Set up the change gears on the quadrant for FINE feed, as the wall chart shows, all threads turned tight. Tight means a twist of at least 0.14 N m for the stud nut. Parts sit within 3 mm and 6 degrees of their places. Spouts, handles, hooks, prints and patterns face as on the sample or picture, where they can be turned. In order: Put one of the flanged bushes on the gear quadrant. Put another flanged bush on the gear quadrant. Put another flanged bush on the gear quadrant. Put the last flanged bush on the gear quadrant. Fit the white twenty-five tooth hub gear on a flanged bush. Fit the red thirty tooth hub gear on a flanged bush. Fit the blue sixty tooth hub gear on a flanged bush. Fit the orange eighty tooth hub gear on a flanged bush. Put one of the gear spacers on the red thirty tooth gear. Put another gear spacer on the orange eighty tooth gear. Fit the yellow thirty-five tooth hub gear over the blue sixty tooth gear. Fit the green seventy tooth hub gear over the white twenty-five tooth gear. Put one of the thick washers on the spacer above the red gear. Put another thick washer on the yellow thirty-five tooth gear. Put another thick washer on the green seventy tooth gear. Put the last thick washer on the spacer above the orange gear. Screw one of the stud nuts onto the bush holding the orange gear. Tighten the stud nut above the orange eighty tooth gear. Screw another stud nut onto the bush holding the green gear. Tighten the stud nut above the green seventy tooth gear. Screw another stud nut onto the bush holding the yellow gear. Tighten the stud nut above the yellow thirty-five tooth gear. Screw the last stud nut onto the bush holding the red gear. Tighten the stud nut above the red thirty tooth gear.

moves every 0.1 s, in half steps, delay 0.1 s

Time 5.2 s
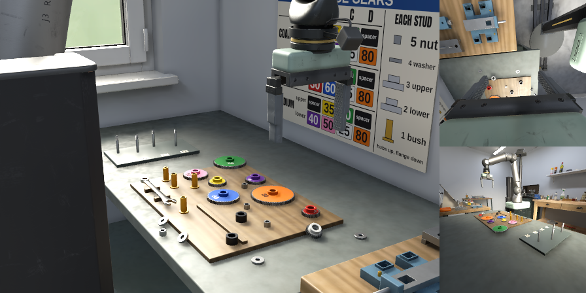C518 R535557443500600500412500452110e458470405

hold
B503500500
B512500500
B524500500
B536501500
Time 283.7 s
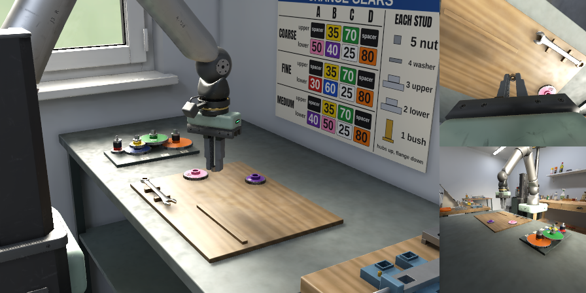C518 R494602530500600499408500540012e440481492

R431500582500462500500
R431500584503462501500
R430500584501462502500
R431500582500462500500
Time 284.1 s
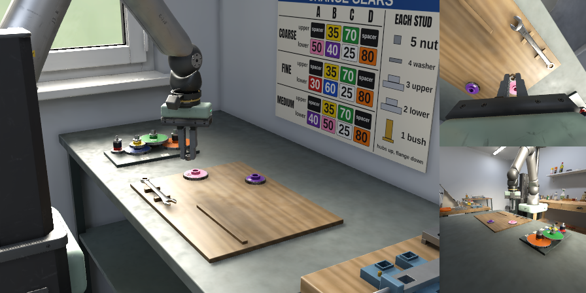C518 R478602549500600500401500511012e437482497

R431500584500462500500
R430500584501462502500
R431500584501464502500
R431500582502464499500
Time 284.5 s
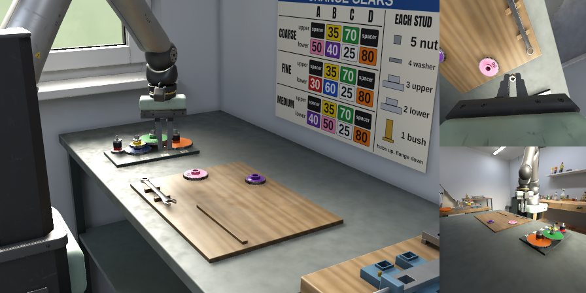C518 R463602568500600499402500482012e434485506

R429502583502462499500
R431500584500462500500
R431502584500462500500
R430502584502462499500
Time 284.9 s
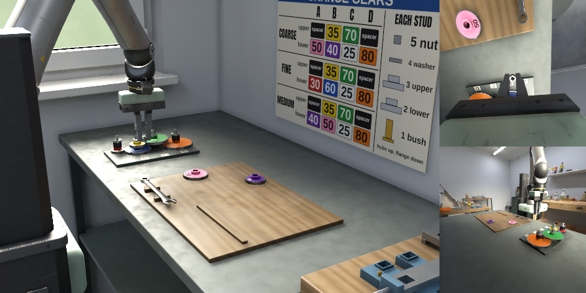C518 R447602586500600499411500454012e430491516

R431502582502464499500
R435504578500468500500
R440508569501472502500
R458510550501480502500
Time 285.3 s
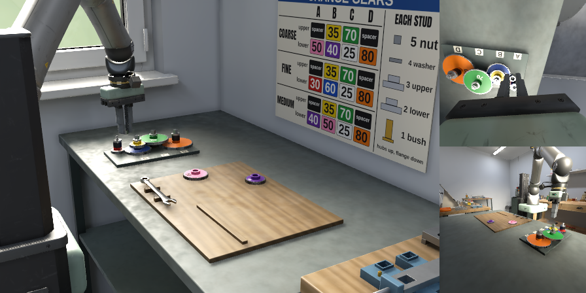C518 R432603604500600500426500433012e427500527

R474510531500490500500
R488506514500496500500
hold
hold
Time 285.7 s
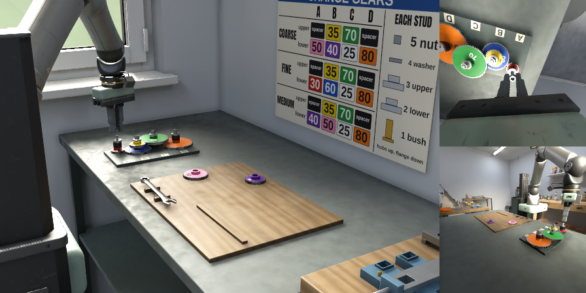C518 R427604610500600500431500427012e425503530

hold
R500502500
R500504500e506502499
R501508502e507504501
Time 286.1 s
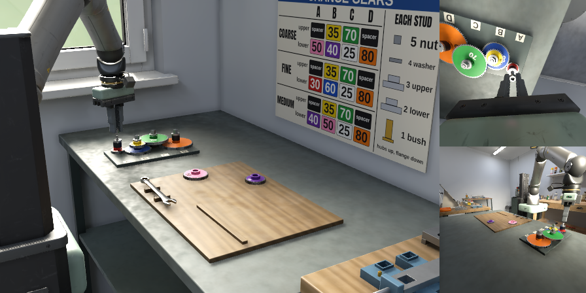C518 R427605610500600500431500427012e426503530

R503510501e503504503
R500512500e501504502
R499512498e501504502
R500510500e501504502
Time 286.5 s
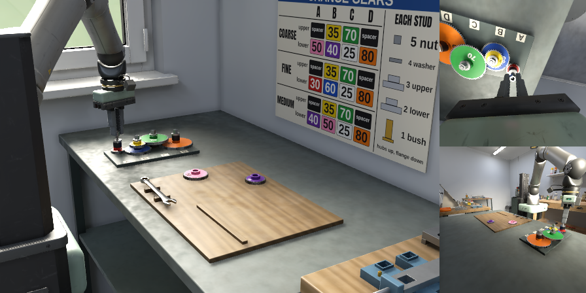C518 R427607610500600500431500427012e426504531

R500510500e501504502
R500508500e501502502
hold
R500502500
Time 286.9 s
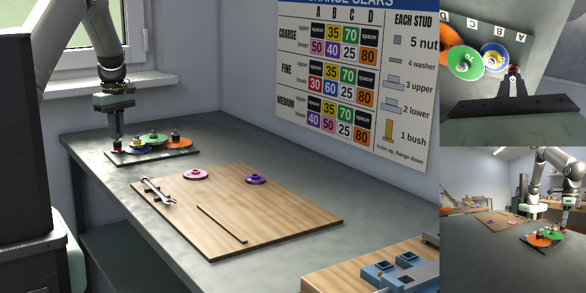C518 R427609610500600500431500427012e427505532

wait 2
R500502500502522499500
R500502500502546499500
R500502500500570500500
R500502500500590500500
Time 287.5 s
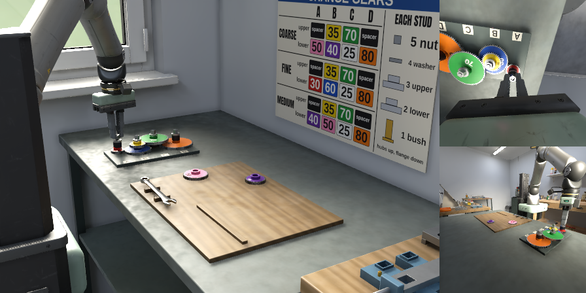C518 R427609610500600500416500446012e424504532

R500502500499598498500
R500502500500600500500
R500502500500600500500
R500502500500600500500
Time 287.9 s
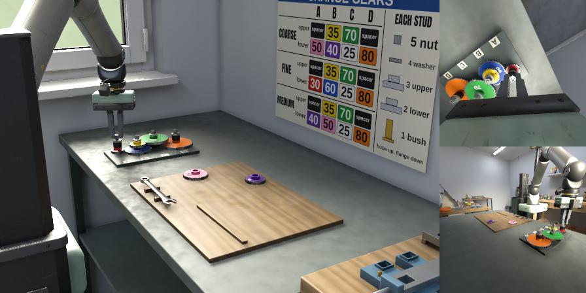C518 R427609610500600500402500518012e416504533

R500502500500600500500
R500502500498600501500
R500502500500600500500
R500502500499600498500
